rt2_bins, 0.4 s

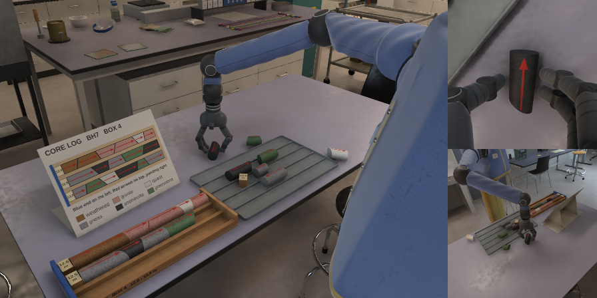R 822 -549 38, 0 -1 -100, 93 36 -1, 49, tips 0 -36 176, 15 34 178, -15 35 178. Base. Camera 102 650 857, 42 -75 -51, -87 -49 0

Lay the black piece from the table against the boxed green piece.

0 128 128 123 128 128 128 174 128 128 128 128 128 128 128 128 128 128 128 128
